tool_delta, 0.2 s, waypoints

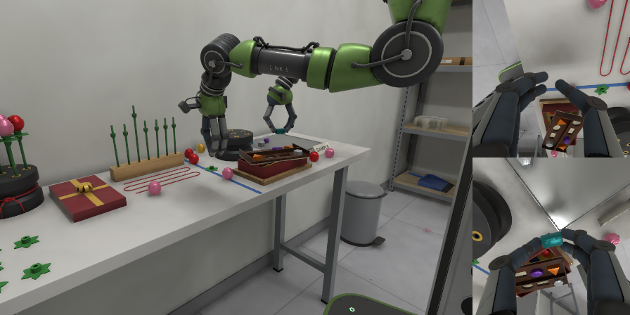R 157 229 1043, 5 100 1, 98 -5 18, 28, tips 0 -23 145, 12 23 146, -12 22 146. L -60 212 722, 2 100 -4, -50 4 87, 11, tips 0 15 145, 12 -13 146, -12 -14 147. Base. Camera 334, 0 31 95, 100 1 0

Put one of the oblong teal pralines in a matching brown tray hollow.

R445458497500499496485t500504499i500496500m500497499 L500500500500500500501t500500500i500500500m500500500
